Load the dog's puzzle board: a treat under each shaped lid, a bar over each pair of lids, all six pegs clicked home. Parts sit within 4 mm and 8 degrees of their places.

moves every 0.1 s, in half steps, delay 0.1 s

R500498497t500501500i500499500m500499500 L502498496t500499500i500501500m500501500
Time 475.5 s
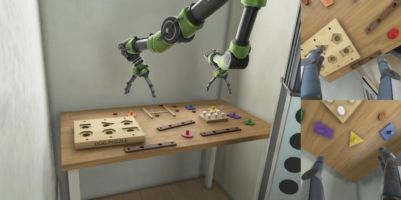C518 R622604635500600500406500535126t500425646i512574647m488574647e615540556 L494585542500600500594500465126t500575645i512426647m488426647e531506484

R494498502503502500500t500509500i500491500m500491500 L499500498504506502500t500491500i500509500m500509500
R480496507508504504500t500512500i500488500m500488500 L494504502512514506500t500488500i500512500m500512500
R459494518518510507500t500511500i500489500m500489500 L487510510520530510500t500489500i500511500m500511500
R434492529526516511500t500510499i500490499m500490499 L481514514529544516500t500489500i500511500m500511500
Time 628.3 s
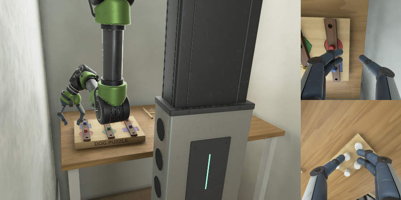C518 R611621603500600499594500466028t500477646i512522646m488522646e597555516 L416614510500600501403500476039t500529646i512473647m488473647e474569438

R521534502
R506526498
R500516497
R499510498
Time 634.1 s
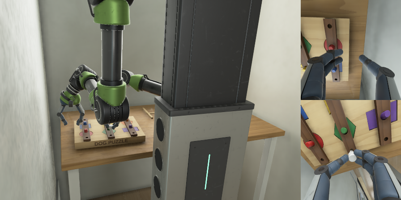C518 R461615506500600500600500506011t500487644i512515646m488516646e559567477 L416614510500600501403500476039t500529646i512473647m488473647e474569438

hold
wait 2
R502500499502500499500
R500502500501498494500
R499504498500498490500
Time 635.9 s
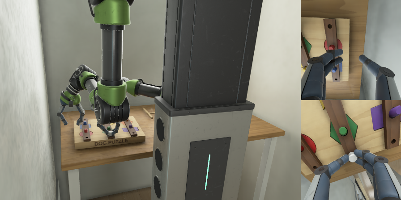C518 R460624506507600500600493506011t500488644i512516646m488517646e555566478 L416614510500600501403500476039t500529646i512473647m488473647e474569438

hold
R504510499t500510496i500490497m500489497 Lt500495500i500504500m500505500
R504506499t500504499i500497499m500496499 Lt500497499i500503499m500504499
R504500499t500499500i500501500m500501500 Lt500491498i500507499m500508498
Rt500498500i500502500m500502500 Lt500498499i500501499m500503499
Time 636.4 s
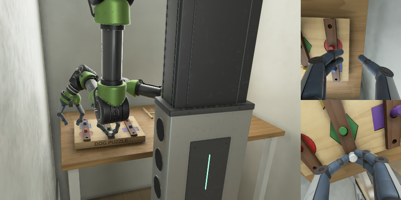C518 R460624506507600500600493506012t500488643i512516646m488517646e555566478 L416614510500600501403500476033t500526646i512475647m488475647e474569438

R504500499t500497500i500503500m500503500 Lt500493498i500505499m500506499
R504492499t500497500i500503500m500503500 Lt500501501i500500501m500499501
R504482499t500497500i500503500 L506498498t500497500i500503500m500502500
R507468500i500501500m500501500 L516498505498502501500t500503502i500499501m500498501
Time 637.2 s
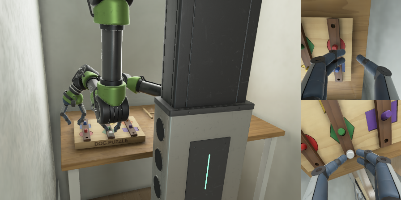C518 R463618507507600500600493506023t500481644i512521646m488522646e557566478 L419614511499600500402499478027t500523645i512478647m488479647e474569438

R626468541500502503500 L606498551500514500500
R634478542 L620500557500516500500
R638484544501502502500t500499500 L628500561502516499500
R636488545 L630500563500516497500
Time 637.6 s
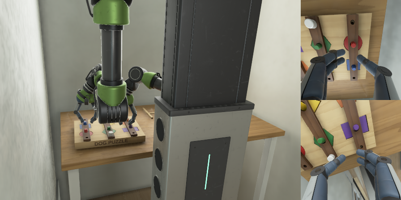C518 R481613513505600500600495505026t500478645i512521646m488522646e571569474 L434614519499600500401499485028t500523645i512478647m488478647e474569439

R635490544501502502500t500499500 L630500563500516497500
R635492544 L630502563500518497500
R636494545 L631502562500518497500
R636496545501502502500 L632502563502518499500
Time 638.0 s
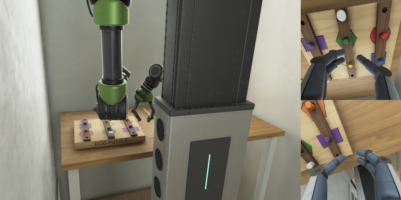C518 R503611521504600500600496504027t500478645i512521646m488522646e584569467 L455614529499600500400499494028t500523645i512478647m488478647e475569445

R636498545 L632502563500516500500
R635498544501502502500 L630502563500516500500
R635500544 L630504563500516497500
R635502544501502502500 L630504563500518497500
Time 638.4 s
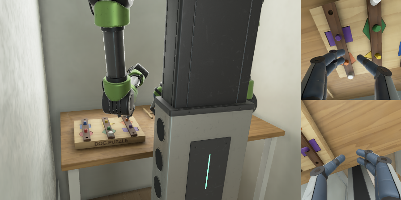C518 R525610528502600500600498504027t500478645i512521646m488522646e588568458 L476615540499600500400499503028t500523645i512478647m488478647e478567455

R636502545 L630506563500518497500
R636504545501502502500 L630506563502518499500
R635504544 L628508561502516499500
R627508543 L620512557502516499500
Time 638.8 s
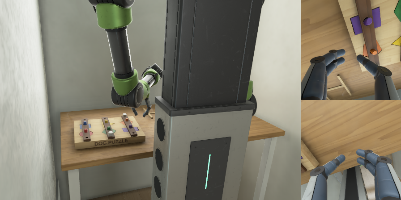C518 R547611536500600501600500503027t500478645i512521646m488522646e584568453 L497616551499600500401499513028t500523645i512478647m488478647e486563467

R613510538500500500500 L607514550502514499500
R587510530 L582514539
R562510519 L558512527499508498500
R536510511 L534512515
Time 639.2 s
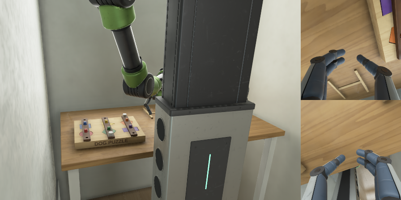C518 R566612542499600501600501502027t500478645i512522646m488522646e579568457 L515619560499600500402499521028t500523645i512478647m488478647e495557478

R519508506 L518510507
R508506501 L508506501502502499500
L503502500
R502500499500502500500
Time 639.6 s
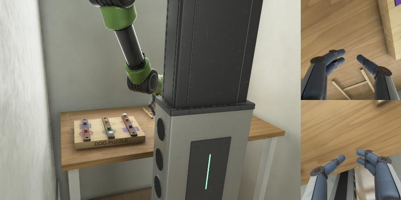C518 R571614544500600501600500502027t500478645i512521646m488522646e579569459 L520621562500600500403500523028t500523645i512478647m488478647e498554481

hold
R499498498
hold
L498498497 B500498500
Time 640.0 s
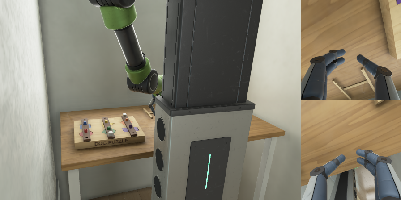C518 R571614544500600500600500502027t500478645i512521646m488522646e579569459 L520621562500600500403500524028t500523645i512478647m488478647e498555481

B501492500
B502483500
B503474500
B504465500
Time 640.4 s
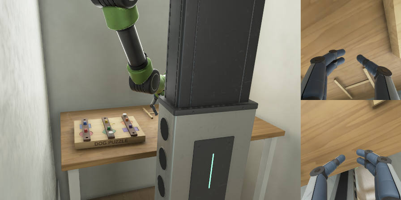C518 R575614545500600501600500501027t500478645i512521646m488522646e582569460 L524621563500600500403500524028t500523645i512478647m488478647e501555482

B504458500
B505451500
B506446500
B506442500
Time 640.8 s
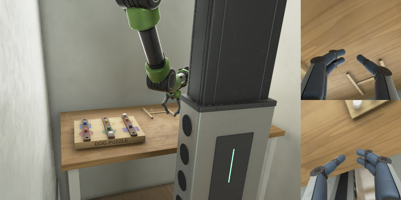C518 R593614553500600500600500501027t500478645i512521646m488522646e598569467 L542621571500600500403500524028t500523645i512478647m488478647e517555489

B506440500
B507438500
B507437499
B507438499
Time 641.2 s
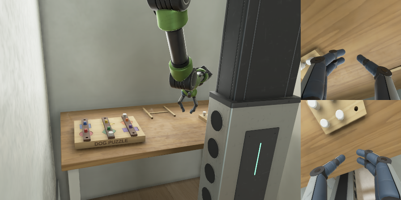C518 R617614564500600500600500501027t500478645i512521646m488522646e622569478 L566621582500600500403500524028t500523645i512478647m488478647e541555500

B506441500
B506445500
B505450500
B505456500
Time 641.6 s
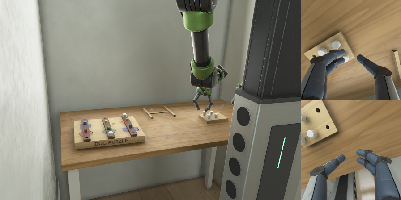C518 R641614574499600500600501501027t500478645i512522646m488522646e645569488 L590621592499600500403499524028t500523645i512478647m488478647e565555510

B504463500
B503471500
B502480500
B501489500
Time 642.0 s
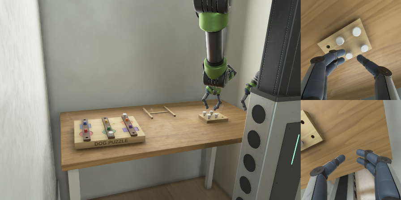C518 R654614580499600500600501501027t500478645i512522646m488522646e661569494 L603621598499600500403499524028t500523645i512478647m488478647e580555517

hold
hold
hold
hold
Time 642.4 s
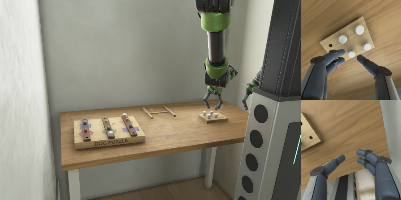C518 R655614581500600500600500501027t500478645i512521646m488522646e663569495 L604621599500600500403500524028t500523645i512478647m488478647e582555518

hold
L502500499
L497502502
L492506506
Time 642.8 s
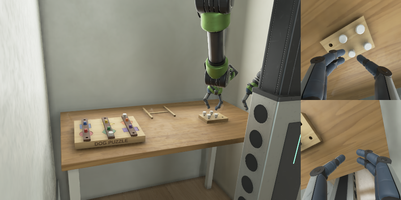C518 R656614581500600500600500501027t500478645i512521646m488522646e663569496 L605621599500600500403500524028t500523645i512478647m488478647e582555518

L490516507
L494528505
L496530501
L499526498
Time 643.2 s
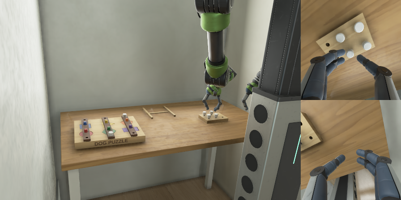C518 R656614581500600500600500501027t500478645i512521646m488522646e663569496 L604624600500600500403500524028t500523645i512478647m488478647e583554519

L499518498
L499510498
R498498497
hold
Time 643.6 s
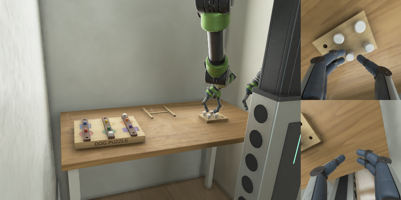C518 R656614581500600500600500501027t500478645i512521646m488522646e663569496 L604627600500600500403500524028t500523645i512478647m488478647e583553520

L499500498
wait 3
Lt500495500i500505500m500505500
L500498497
L500500497t500495500i500505500m500505500
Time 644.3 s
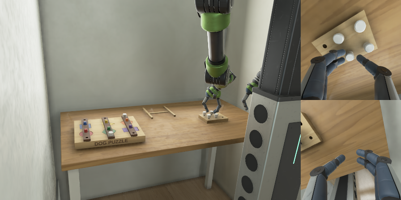C518 R656614581500600500600500501027t500478645i512521646m488522646e663569496 L604627600500600500403500524024t500521646i512480647m488480647e583553520

Lt500495500i500505500m500505500
Lt500495500i500505500m500505500
Lt500495500i500505500m500505500
L499496498t500498499i500502499m500502499
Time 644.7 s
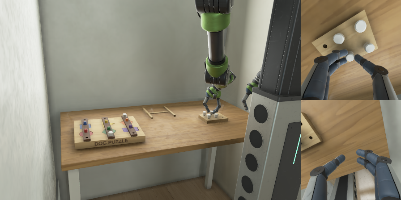C518 R656614581500600500600500501027t500478645i512521646m488522646e663569496 L604627600500600500403500524015t500516646i512484647m488484647e583553520

L499488498t500491496i500507497m500507497
L499478498t500485493i500511495m500511495
L498462497t500483492i500513495m500513495
L488448494m500513495
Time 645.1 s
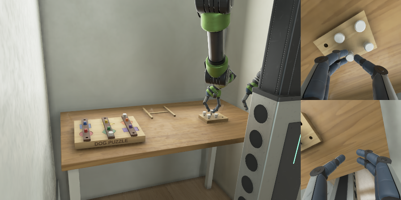C518 R656614581500600500600500501027t500478645i512522646m488522646e663569496 L604625600500600500403500524012t500515645i512485646m488485646e583553520

L466434488i500513495
L437432480
L407438472
L384452465
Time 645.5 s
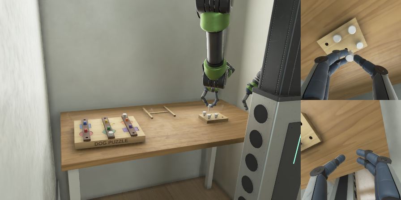C518 R656614581500600500600500501027t500478645i512521646m488522646e663569496 L598616599500600501403500524011t500514644i512485646m488485646e580556517

L371466461
L364476459498498501500
L364484459
L364490459
